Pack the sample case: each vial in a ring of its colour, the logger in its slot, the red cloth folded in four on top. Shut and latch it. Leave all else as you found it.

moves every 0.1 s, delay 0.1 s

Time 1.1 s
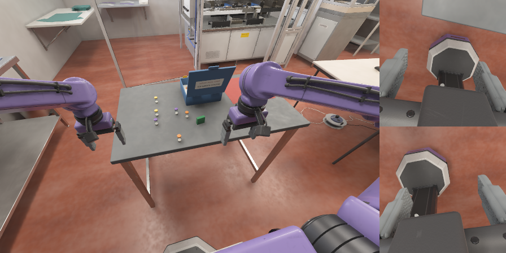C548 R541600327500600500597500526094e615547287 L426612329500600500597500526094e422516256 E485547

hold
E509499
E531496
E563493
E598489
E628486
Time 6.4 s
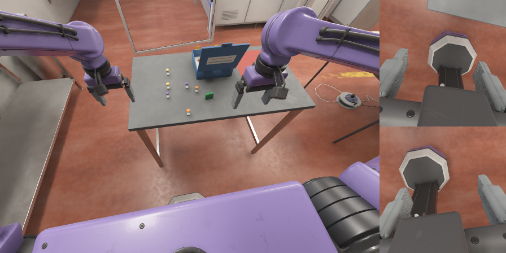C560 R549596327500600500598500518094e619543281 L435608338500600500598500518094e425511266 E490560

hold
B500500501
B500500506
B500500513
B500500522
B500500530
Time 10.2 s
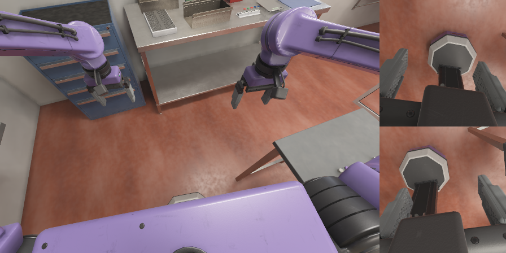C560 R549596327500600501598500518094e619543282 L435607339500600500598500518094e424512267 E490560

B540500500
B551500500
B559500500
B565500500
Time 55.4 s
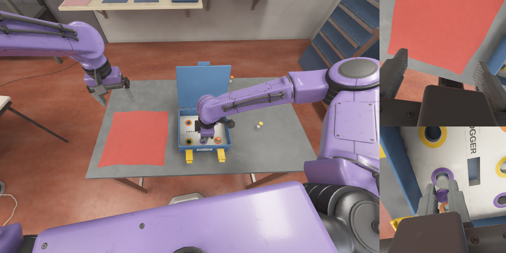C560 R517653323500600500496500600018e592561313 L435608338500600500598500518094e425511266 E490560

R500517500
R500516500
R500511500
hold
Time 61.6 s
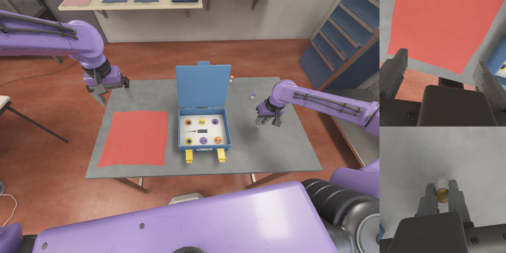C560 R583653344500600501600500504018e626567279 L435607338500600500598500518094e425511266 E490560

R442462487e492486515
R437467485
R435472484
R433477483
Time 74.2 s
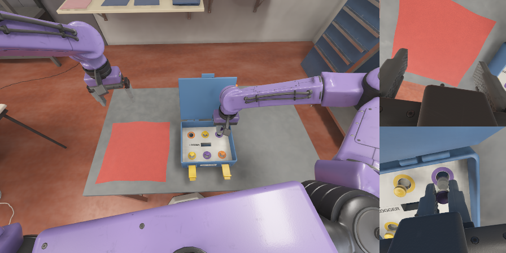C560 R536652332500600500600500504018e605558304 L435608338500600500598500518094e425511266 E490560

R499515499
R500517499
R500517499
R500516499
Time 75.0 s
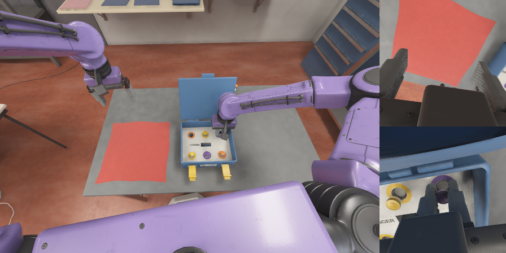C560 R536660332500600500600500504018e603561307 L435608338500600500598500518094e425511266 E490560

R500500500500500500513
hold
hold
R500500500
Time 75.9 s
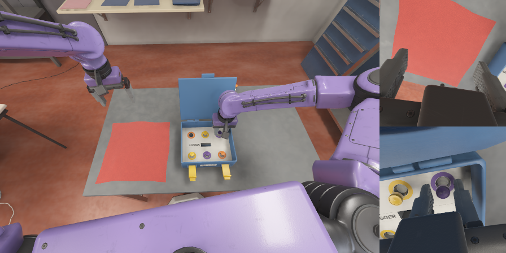C560 R537654332500600500600500504031e606559304 L435608338500600500598500518094e425511266 E490560

R542464506505500500500e541498459
R557479508506500500519e548511449
R568492510507500500500
R569499515508500500500
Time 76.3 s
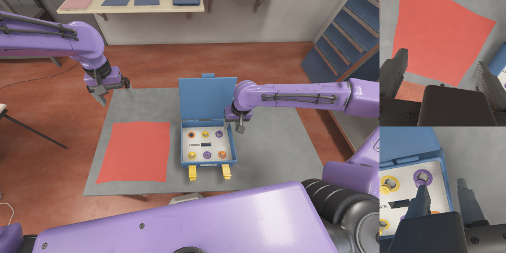C560 R549645334499600505600501504050e616559295 L435608338500600500598500518094e425512266 E490560

R558502530509500499500
R543505546510500499500
R525506562509500499500
R512507571509500499500
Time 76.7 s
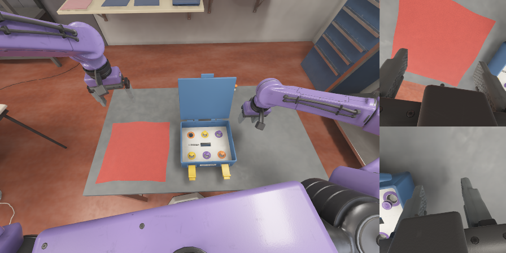C560 R566646344499599515600501504050e625565281 L435608338500600500598500518094e424512266 E490560

R504507575509500500500e474489539
R501507576509500500500e470494541
R500506576510500500500e468500540
R499506576510500500500
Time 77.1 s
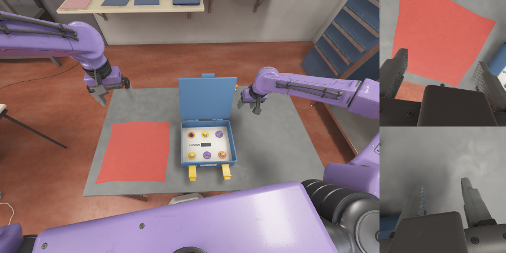C560 R569648367499597523600500504050e618562292 L435608338500600500598500518094e425511266 E490560

R498506576510500500500
R498507576509500500500
R498506574509500500500e459517534
R499506570509500500500
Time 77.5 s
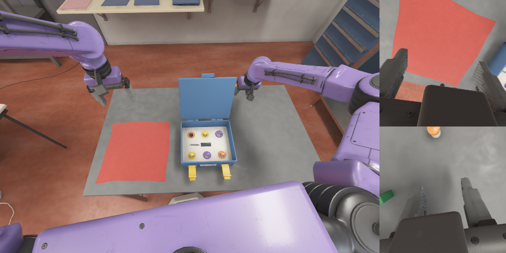C560 R568650391499595532600500504050e606563304 L435608338500600500598500518094e425511266 E490560

R499505558508500501500
R499504544507500501500
R499502526
hold
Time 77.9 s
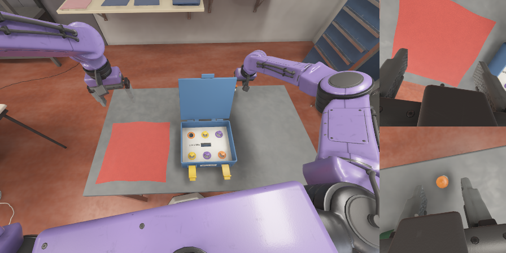C560 R568652409498592539600500504050e594570313 L435608338500600500598500518094e425511266 E490560

R500500505
hold
hold
hold
R499507500
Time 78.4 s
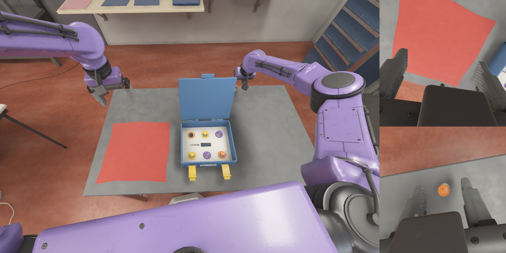C560 R568652411498591540600500504050e592571314 L435608338500600500598500518094e425512266 E490560

R499515499
R499521498
R499523499
R499522499
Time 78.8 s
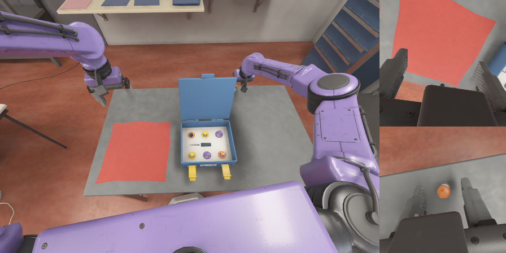C560 R567656411498591540600500504050e591573315 L435608338500600500598500518094e425512266 E490560

R499519499
R500513499
hold
hold
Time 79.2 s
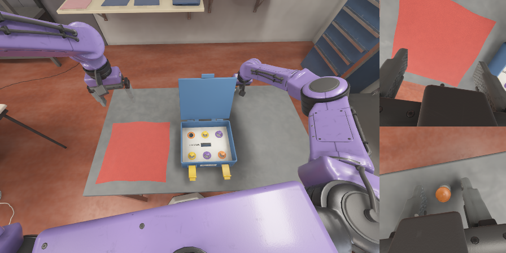C560 R567662411498591540600500504050e589576315 L435608338500600500598500518094e425512266 E490560

R500500500500500500462
hold
hold
hold
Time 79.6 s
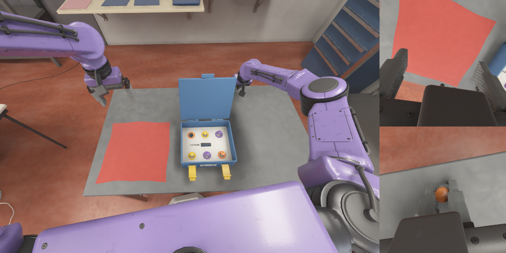C560 R567662411498591540600500504018e589576315 L435608338500600500598500518094e425512266 E490560

R500498499
R500489495500500500493
R500479487500500500504e520484492
R501470471
R501469454
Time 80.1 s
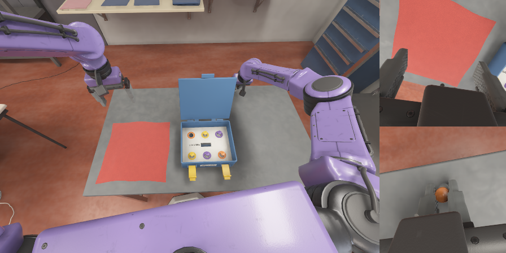C560 R567660409498591541600500504018e591574314 L435608338500600500598500518094e425511266 E490560

R501471439
R501476431e550475460
R501480427e549485455
R501483426e547494451
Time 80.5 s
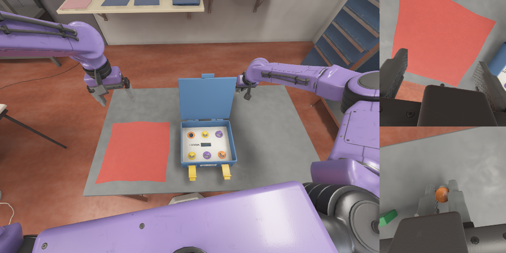C560 R568650394498591541600500504018e606563305 L435608338500600500598500518094e425512266 E490560

R500483426e543501449
R500483426e540509446
R499482426e537517443
R497483427
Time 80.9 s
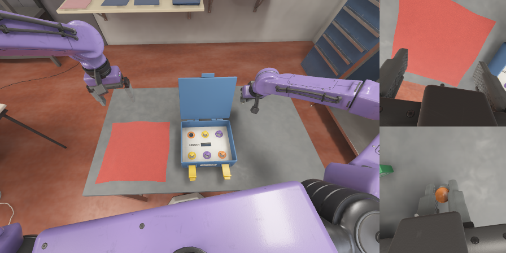C560 R568643367498591541600500504018e624564284 L435608338500600500598500518094e425511266 E490560

R488483430
R477485435
R460488447
R446492461
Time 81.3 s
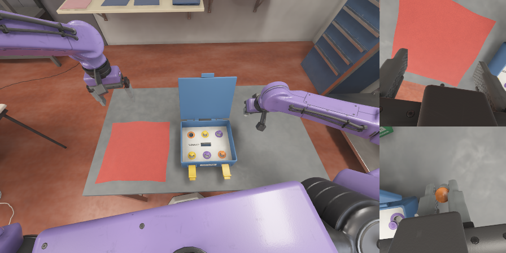C560 R566639348498591541600501504018e629570273 L435608338500600500598500518094e425511266 E490560

R434496475e472464557
R428499484e454459572
R425500490e442461574
R424500491e433468569
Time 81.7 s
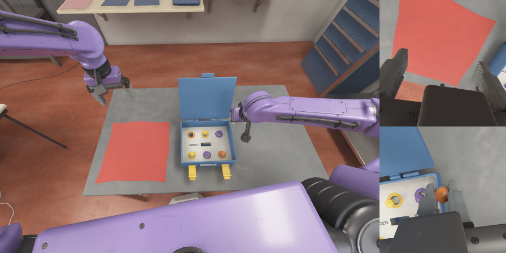C560 R545637337499591541600499503018e618558292 L435608338500600500598500518094e425511266 E490560

R425500492e428473560
R425501491e424482552
R428507492e424488543
R433515493e427499536
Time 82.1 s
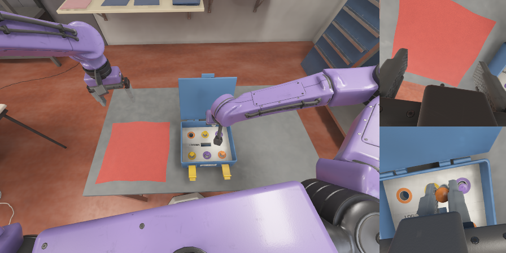C560 R521637335499591541600499503018e594551310 L435608338500600500598500518094e425511266 E490560

R446525494e438511528
R459532495
R475535497
R487532498
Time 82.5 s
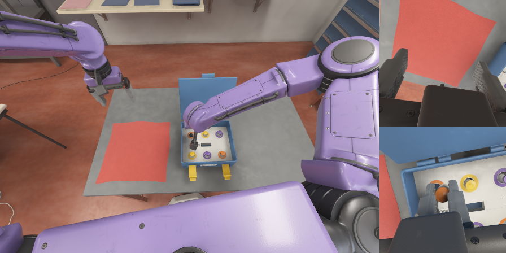C560 R505645332499592540600499504018e577555317 L435608338500600500598500518094e425511266 E490560

R495523500
R499513500500500500500
hold
hold
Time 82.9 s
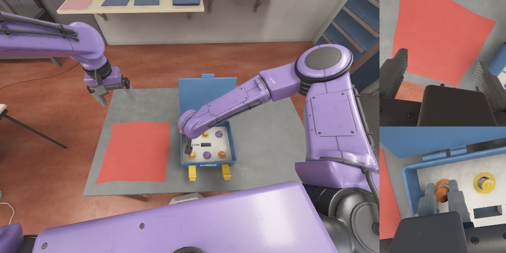C560 R502652332498591540600500504018e574558319 L435608338500600500598500518094e425512266 E490560

hold
R500504498
R500508496
R500513496
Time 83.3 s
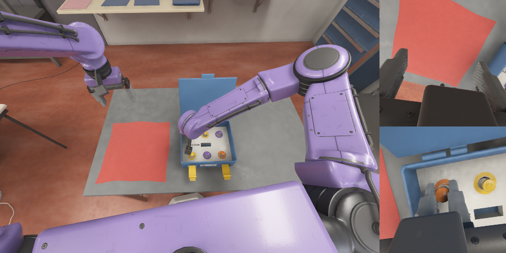C560 R502653332499591540600500504018e574558319 L435608338500600500598500518094e425512266 E490560

R499516498e496512502
R500517499e496514502
R500516500
R500511500
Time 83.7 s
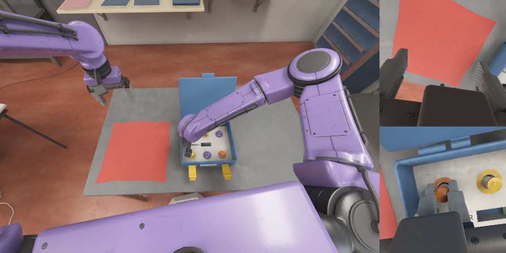C560 R502658331499591540600500504018e572561320 L435608338500600500598500518094e425511266 E490560

hold
hold
hold
hold
R500500500500500500513
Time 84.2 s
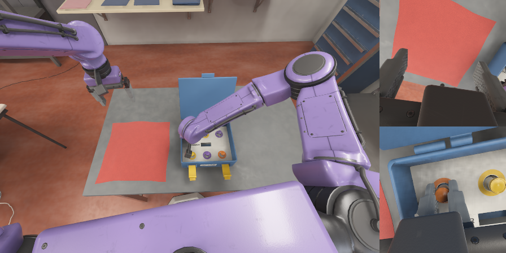C560 R502660331499591540600500504018e572563320 L435608338500600500598500518094e425511266 E490560

hold
hold
hold
R501493500
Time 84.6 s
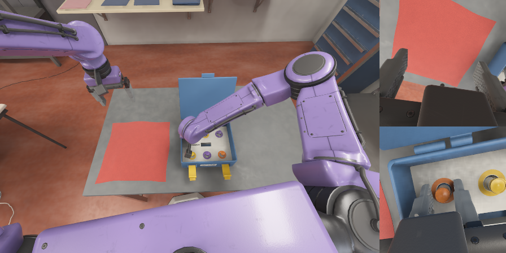C560 R502660331499591540600500504031e572563320 L435608338500600500598500518094e425511266 E490560

R501482500
R507467501500499500500
R515456503500498500500e529473489
R525454505500493500500e546476483
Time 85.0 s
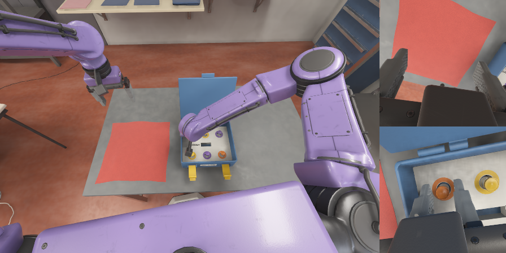C560 R503654331498591540600500504031e573559319 L435608338500600500598500518094e425511266 E490560

R534462507501487501500
R541474508501481502515
R549486510502477502500
R554493510501475502500
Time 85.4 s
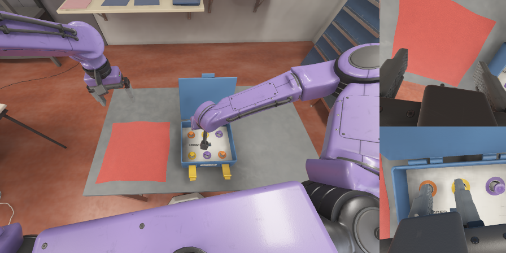C560 R513642334491591540598501519046e590553313 L435608338500600500598500518094e425511266 E490560

R558497511502475501500
R559499510502475502500e570530432
R560500510502475502500
R559500511502475502500
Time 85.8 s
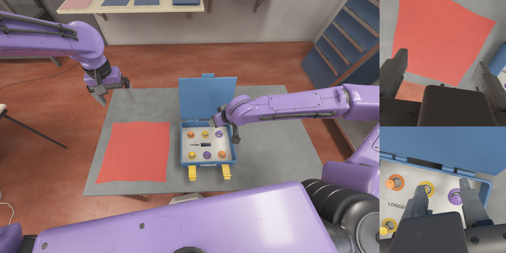C560 R532641337478590538589503545046e615559295 L435608338500600500598500518094e425511266 E490560

R558500513502475501500
R553500517502475501500
R546500522502474501500
R538500529501474501500
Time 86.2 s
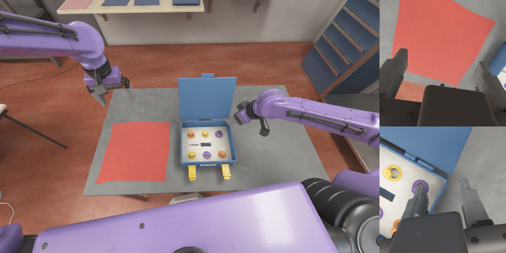C560 R550641342467589532574503567046e629570274 L435608338500600500598500518094e425511266 E490560

R529500536501474501500
R520500544501475502500
R511500551502475502500
R503500555502475502500
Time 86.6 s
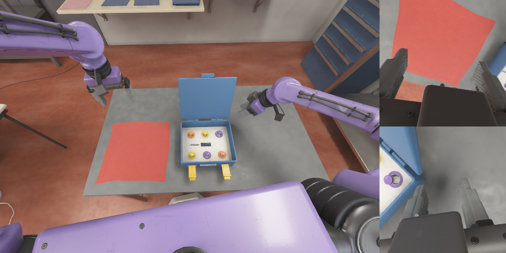C560 R559641353458588521552504585046e629569274 L435608338500600500598500518094e425511266 E490560

R496500555503475502500e466487558
R488502552502475502500e461495557
R480505547502475502500e458504553
R470510540502475502500
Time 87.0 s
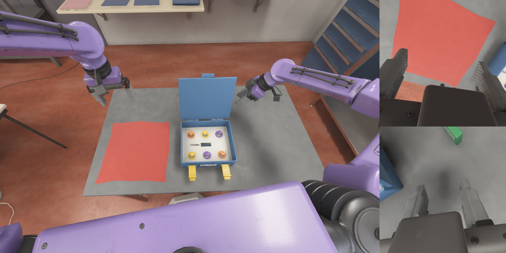C560 R558641370451587510527504596046e619564291 L435608338500600500598500518094e425511266 E490560

R461515532503475502500
R454519524502475502500
R450521517502476502500
R452521512502478502500
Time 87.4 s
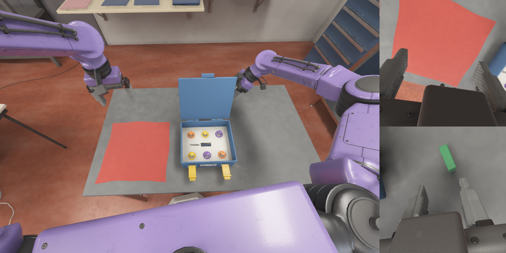C560 R544647382448585496496502600046e599569310 L435608338500600500598500518094e425511266 E490560

R460517508502483502500
R472512504501488501500
R485507501
R494503500
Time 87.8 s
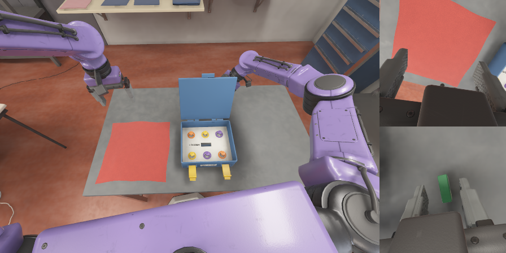C560 R534651384448585489480501598046e589574315 L435608338500600500598500518094e425511265 E490560

hold
hold
hold
R500507500
R501515499
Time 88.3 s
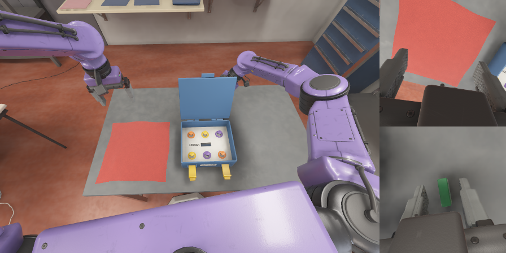C560 R533652384448585489479500598046e587575316 L435608338500600500598500518094e425511266 E490560

R501522499
R501523499
R500522500
R500519500
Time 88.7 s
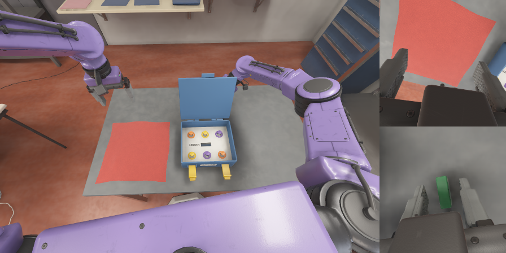C560 R533659384448585488479501598046e585579316 L435608338500600500598500518094e425511266 E490560

R500513500
hold
hold
R500500500500501500463
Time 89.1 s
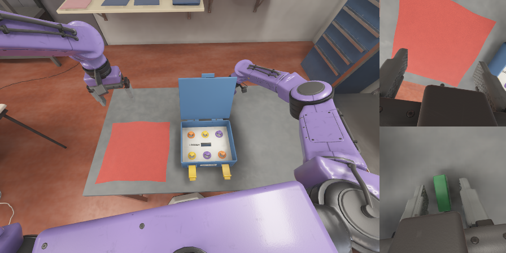C560 R534662384448585488479501598046e584581317 L435608338500600500598500518094e425511266 E490560

hold
hold
hold
R500498499
R503488499
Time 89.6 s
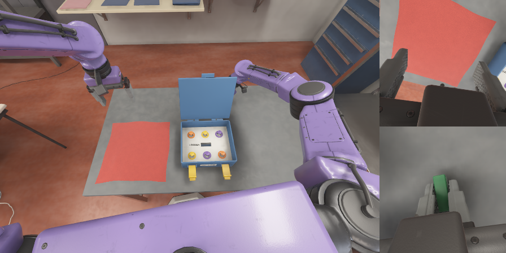C560 R534662384448585489480501598019e584580317 L435608338500600500598500518094e425511266 E490560

R508477497
R521464495
R534456491500501500500e539474483
R546454486500502500500
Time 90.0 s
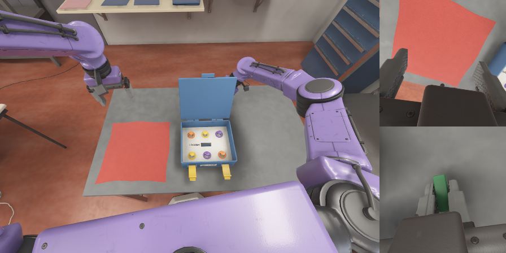C560 R536657383448585489480500598019e588577315 L435608338500600500598500518094e425511266 E490560

R551456480500503500500
R550462468499503500500
R543469456499503500500
R531479442499503500500
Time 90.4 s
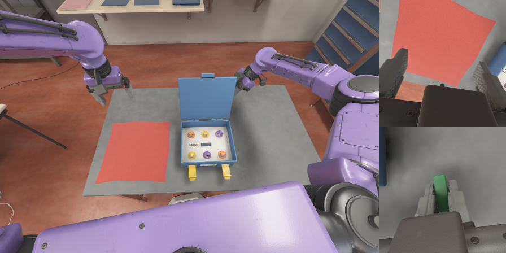C560 R550642378448585492483499599019e603568307 L435608338500600500598500518094e425511266 E490560

R519487433499503500500
R506494428499503500500
R495497428499503501500
R481499431499503501500
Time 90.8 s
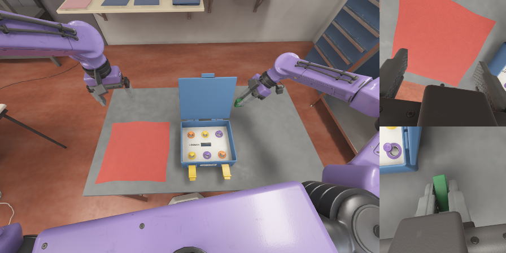C560 R559637356448585494488500599019e623566285 L435608338500600500598500518094e425511266 E490560

R468499436
R454499445499503500500
R445500453
R439500460500503500500
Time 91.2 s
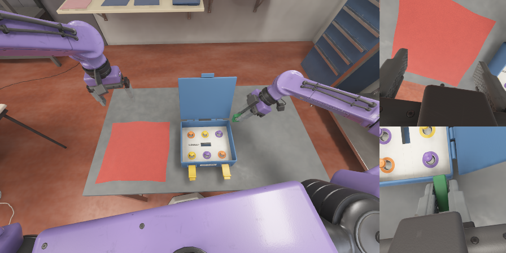C560 R551637338447585495491500600019e628569276 L435608338500600500598500518094e425511266 E490560

R437502464500503500500e492495521
R439507467500503501500
R443515470500503501500
R454525476
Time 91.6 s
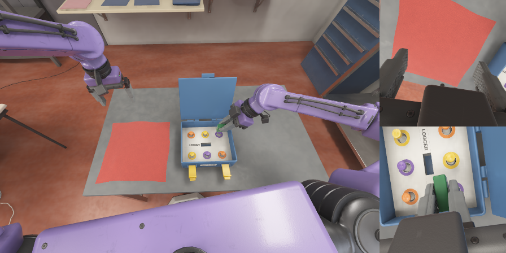C560 R532638326448585497494500600019e626568280 L435608338500600500598500518094e425511266 E490560

R466532482
R480534489
R489531494
R496522497
